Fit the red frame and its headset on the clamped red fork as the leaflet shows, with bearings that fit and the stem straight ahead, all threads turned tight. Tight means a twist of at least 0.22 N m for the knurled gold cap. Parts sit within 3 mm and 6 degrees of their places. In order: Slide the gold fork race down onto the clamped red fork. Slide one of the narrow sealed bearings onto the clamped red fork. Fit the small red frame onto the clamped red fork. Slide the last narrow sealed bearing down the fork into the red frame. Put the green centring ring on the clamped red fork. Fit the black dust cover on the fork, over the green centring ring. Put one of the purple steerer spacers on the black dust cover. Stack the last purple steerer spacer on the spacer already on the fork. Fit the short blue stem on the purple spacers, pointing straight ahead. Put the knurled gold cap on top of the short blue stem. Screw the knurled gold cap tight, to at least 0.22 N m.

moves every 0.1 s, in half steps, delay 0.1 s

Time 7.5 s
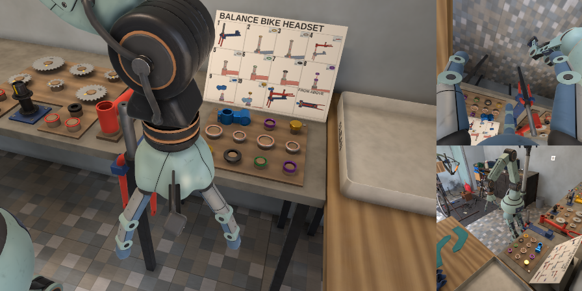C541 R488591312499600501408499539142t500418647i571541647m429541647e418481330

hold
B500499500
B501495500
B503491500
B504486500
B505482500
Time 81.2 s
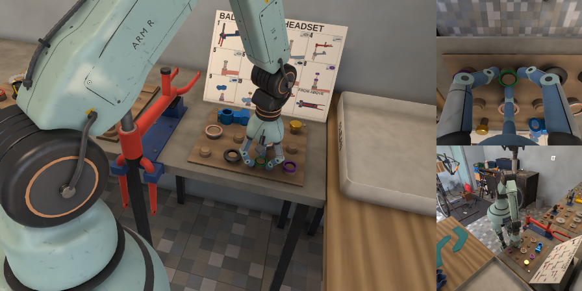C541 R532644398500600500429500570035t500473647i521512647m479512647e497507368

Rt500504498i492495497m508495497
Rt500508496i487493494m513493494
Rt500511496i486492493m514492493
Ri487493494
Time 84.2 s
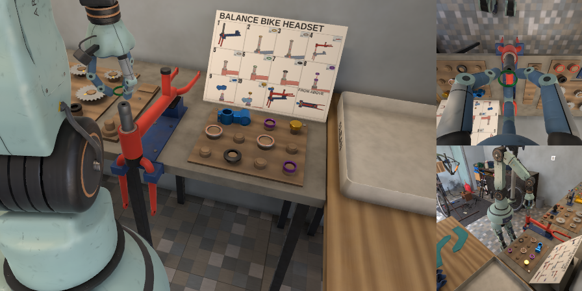C541 R448591394501600500429500570030t500474646i519510646m480510646e453475327

hold
hold
R499514497
R496526499
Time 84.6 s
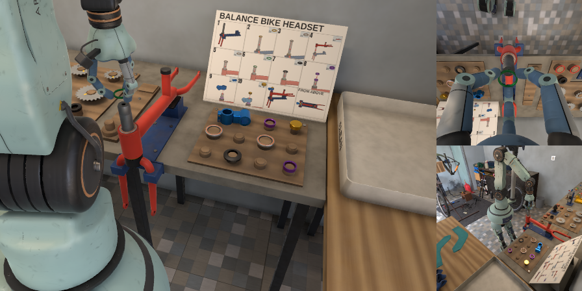C541 R448593394500600500429500570030t500474646i519510646m480510646e453475328

R498528499
R498526499
R498524499
R500526500
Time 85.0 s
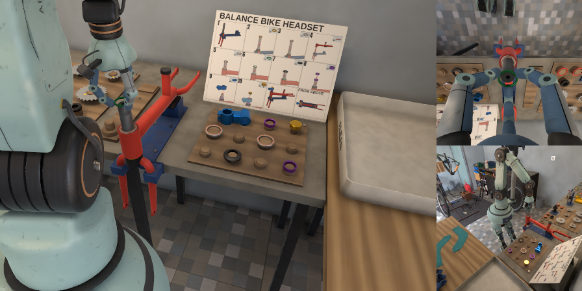C541 R448599394500600500429500570030t500474646i519510646m480510646e453476332

R500536500
R499548497i492497496m511492495
R501554498
R501552498
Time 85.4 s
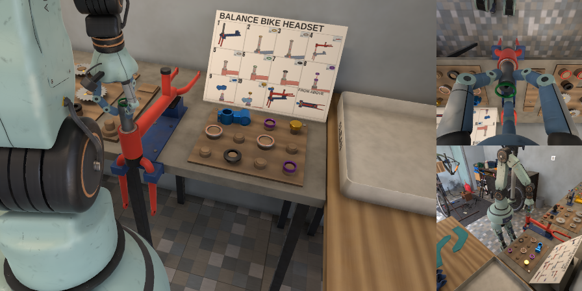C541 R448605394500600500429500570023t500477645i514507644m482509645e453477338

R501542498
R501530498499498502500i494494497
R501518498
hold
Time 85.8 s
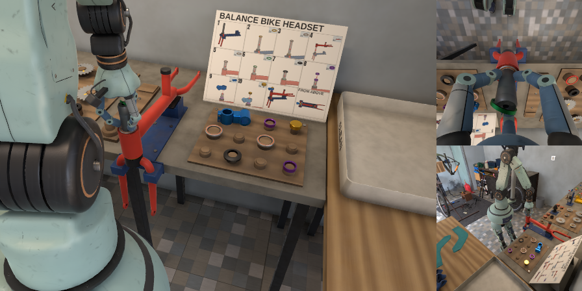C541 R448613394500600500428500570023t500477645i513508644m482509645e452479345

hold
R501504498
R501502498t500506498i496495498m508494497
Rt500502499i498498499m503498499
Rt500499500i501500500m499500500
Rt500497500i503502500m497501500
Rt500495500i504502500m496502500
R500502500t500493500i510505501m493505500
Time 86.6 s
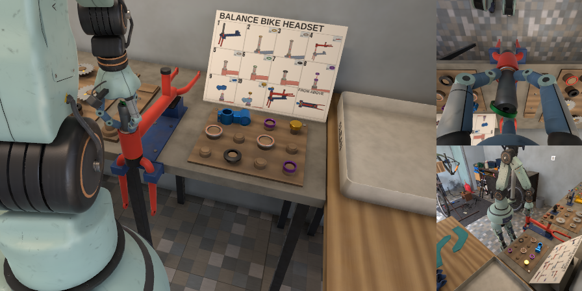C541 R448613394500600500428500570028t500475645i516509644m479510646e452479345

Rt500496501i509505502m494505501
Ri507504502
Ri504502501
hold
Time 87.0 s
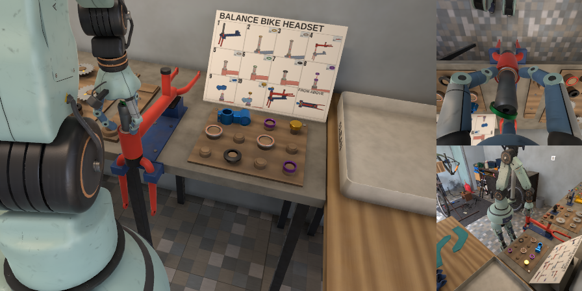C541 R448614394500600500428500570044t500470646i525515646m473515646e452479346

Rt500499500
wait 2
R500478500
R500454500
R501422498
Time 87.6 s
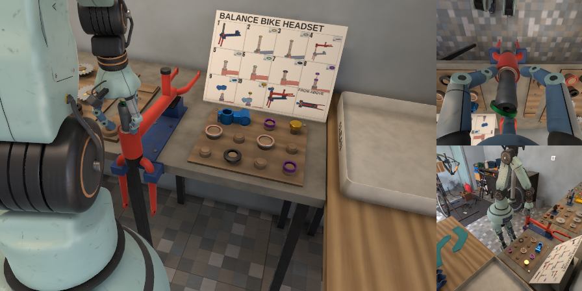C541 R448612394500600500428500570045t500469646i526515646m473515646e453479344

R503400499t500494500i506504500m494504500
R513410500t500492500i508505500m493505500
R530436506499502497500m494504500
R561472512
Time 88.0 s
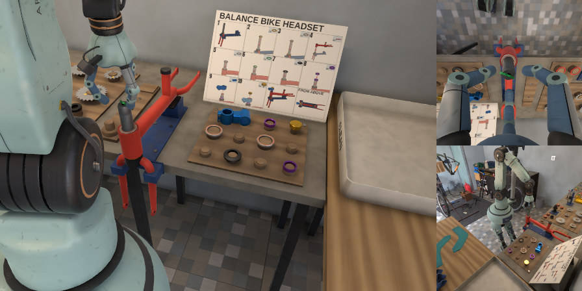C541 R450592394500600501428499570058t500462646i532519646m468519646e453475326

R590506514
R607534515
R611552516
R608562517
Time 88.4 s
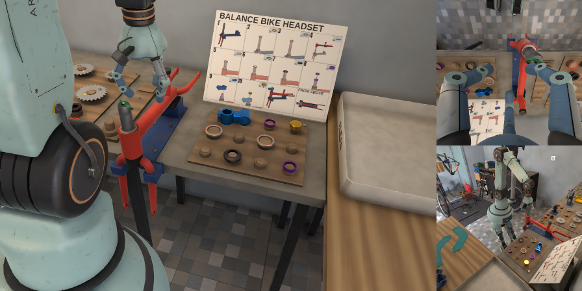C541 R470594397499600500429500570062t500461646i534520646m466520646e455476334

R604566516
R603572514
R601576513
R599580514
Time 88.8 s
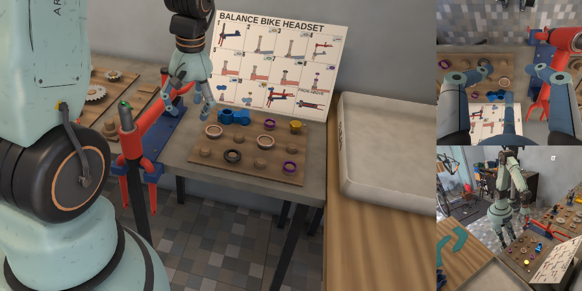C541 R492608400499600500429499570062t500461646i534520646m466520646e467483350

R592584514
R578582512
R561576508
R534558505
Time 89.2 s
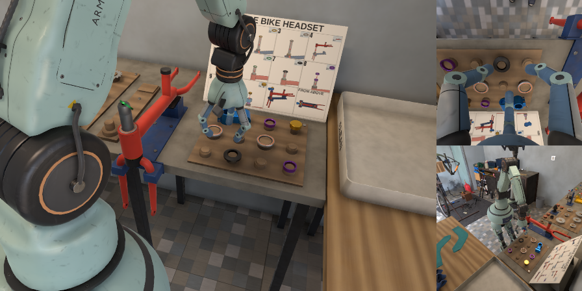C541 R509624402499600500429499570062t500461646i534520646m466520646e478491361

R512540502
R500520500
hold
hold
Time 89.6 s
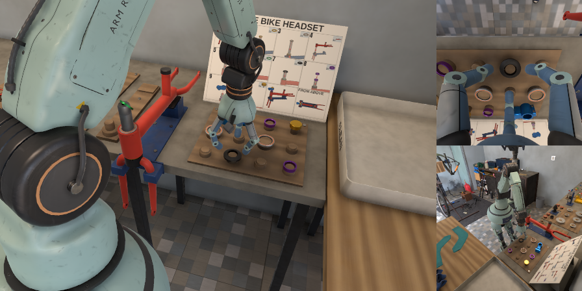C541 R514633402500600500429500570062t500461646i534520646m466520646e484497366

hold
hold
R499516502
R498530506498500499500
R498536506
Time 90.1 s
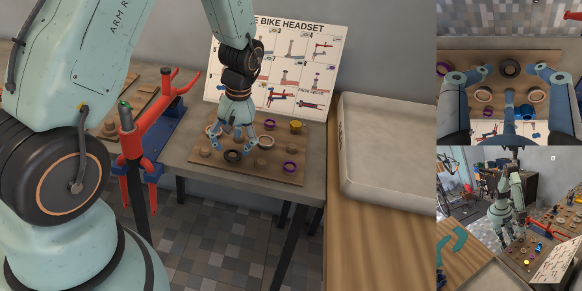C541 R513635403500600500429500570062t500461646i534520646m466520646e485499368

R497536501
R500532500
R500524500
R500514500
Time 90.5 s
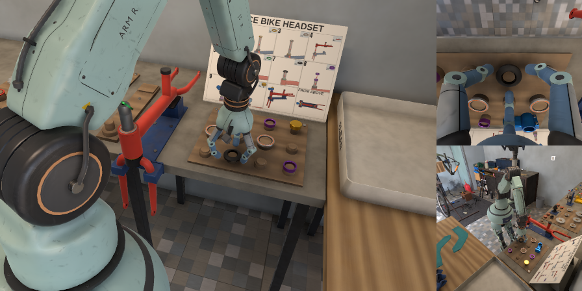C541 R513643403500600499429501570062t500461646i534520646m466520646e487504372

hold
hold
Rt500505500i495497500m504498500
Rt500510500i491495500
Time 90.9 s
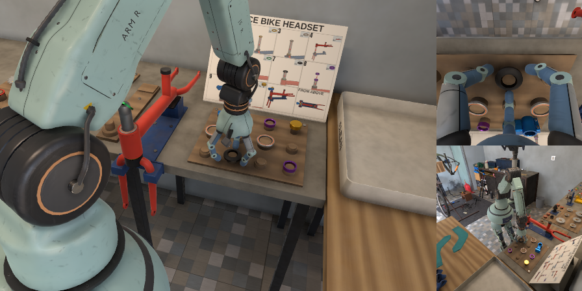C541 R513644403500600499429501570060t500462646i533519646m467519647e487504372

Rt500504500i496498500m504497500
Rt500504500i496498500m504497500
Rt500502500i497498500m504498500
Rt500500501i500499500m501500500
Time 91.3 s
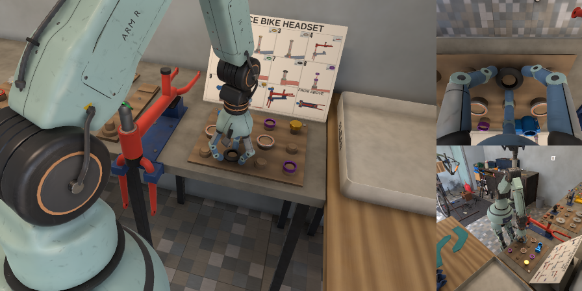C541 R513644403500600499429501570048t500468646i528516646m471516646e487504372

Rt500504499i495497498m505497498
Rt500508497i490494496m511494496
Rt500511496i486492495m514492495
hold
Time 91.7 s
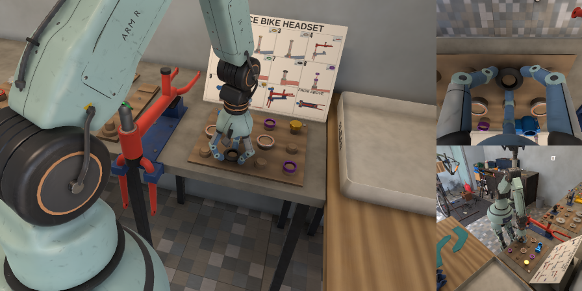C541 R513644403500600499429501570044t500470646i526515646m473516646e487504372

Rt500509497i487493496
Rm512493496
hold
R500496500
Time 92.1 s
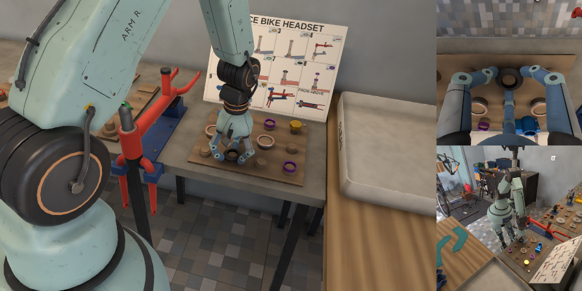C541 R513644403500600499429501570044t500470646i526515646m473515646e487504372

R500480500
R496458501
R480430497
R462406494
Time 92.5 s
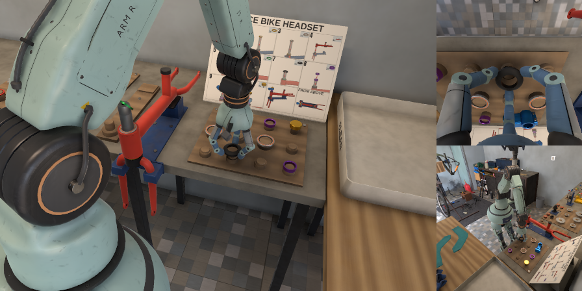C541 R511634403501600500429501570044t500470646i526515646m473515646e483498367

R442404489
R426410488
R416418486
R410424485
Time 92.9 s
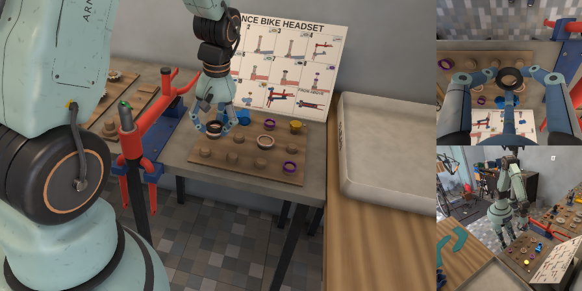C541 R496614401501600500429501570044t500470646i526515646m473515646e468484353

R406430485
R400432483
R398438483
R396440484
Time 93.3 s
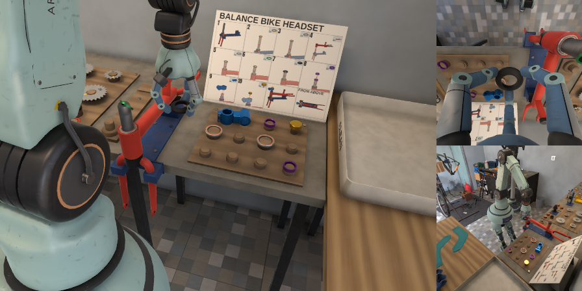C541 R475599398501600500429501570044t500470646i526515646m473515646e456477337

R396446484
R396456484501500503500
R410476486
R430494489
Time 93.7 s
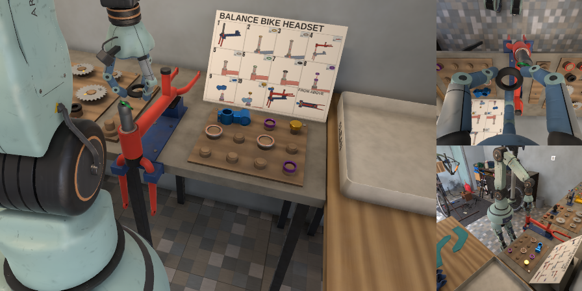C541 R453590394502600500429501570044t500470646i526515646m473515646e453475325

R461514495
R487524500i487493495m513494496
R499518502
R500506500499500502500
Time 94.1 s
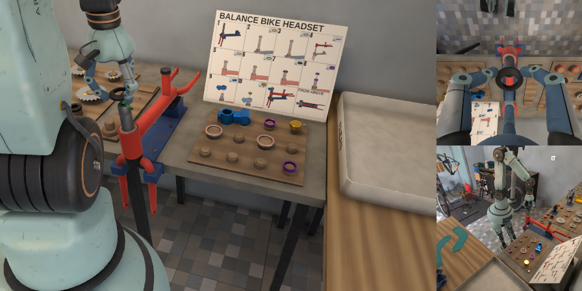C541 R449593394501600500429501570044t500470646i526515646m473516646e453475327

hold
hold
R500480500
R504464501
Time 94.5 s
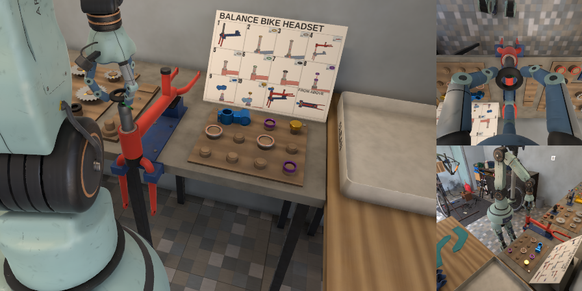C541 R448592394500600500429501570044t500470646i526515646m473516646e453475326

R518468502
R540486507
R570518513
R594546517
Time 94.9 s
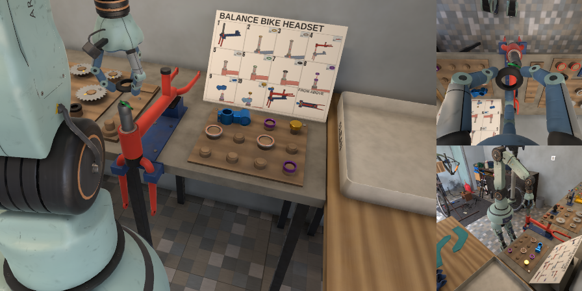C541 R455588395500600500429500570044t500470646i526515646m473516646e453475324

R602562517
R604568518
R602572517
R600574517
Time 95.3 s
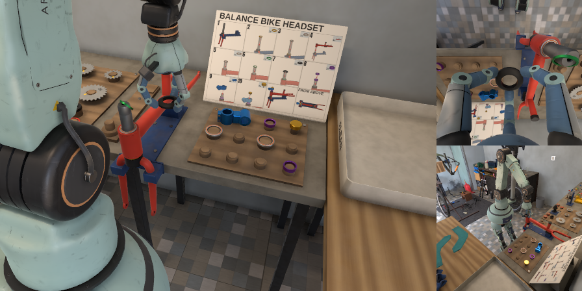C541 R479603399499600500429500570044t500470646i526515646m473516646e459478342

R598578516
R596578515
R594580515
R590582515
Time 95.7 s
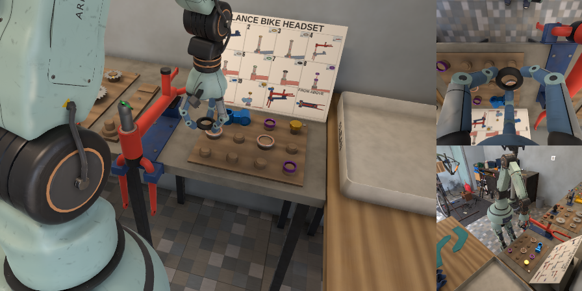C541 R500620401499600500429500570044t500470646i526515646m473516646e472488358

R578582514
R560576510
R532558505
R509536503
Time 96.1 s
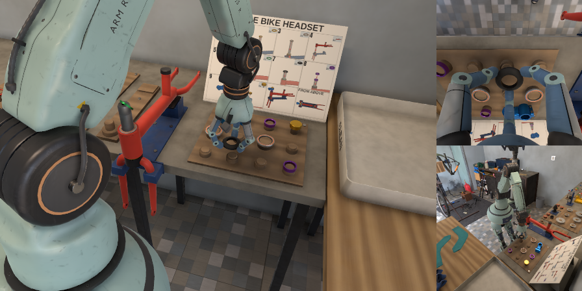C541 R513636403499600500429500570044t500470646i526515646m473516646e484499368

R500518500
R498508499
hold
hold
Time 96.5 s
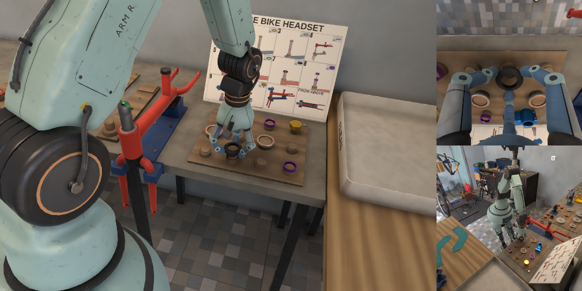C541 R513638403500600500429500570044t500470646i526515646m473516646e485501369

hold
R500510500
R501518498
R501520498
R501516498
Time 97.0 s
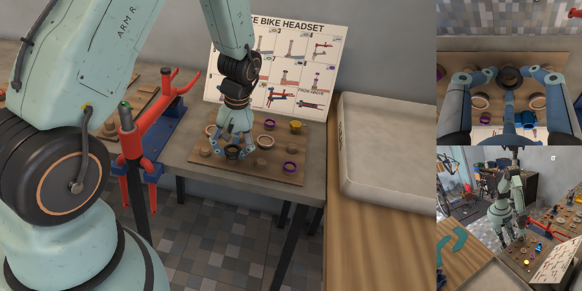C541 R513641403500600500429500570044t500470646i526515646m473516646e486502371

R500514500
R500512500
hold
hold
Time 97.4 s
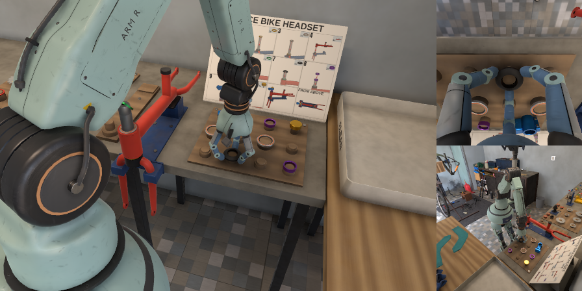C541 R513644403500600500429500570044t500470646i526515646m473516646e487504372

hold
Rt500504499i493497498m507497498
Rt500500501i499500500m501500500
Rt500498500i502501500m498501500
Rt500496500i503502500m497502500
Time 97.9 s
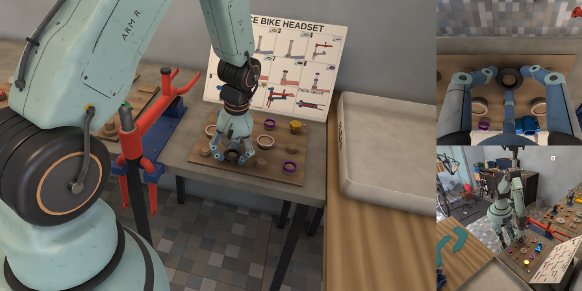C541 R513644403500600500429500570047t500469647i527515646m472516646e487504372

Rt500493500i507504500m494504500
Rt500493500m495503500
hold
hold
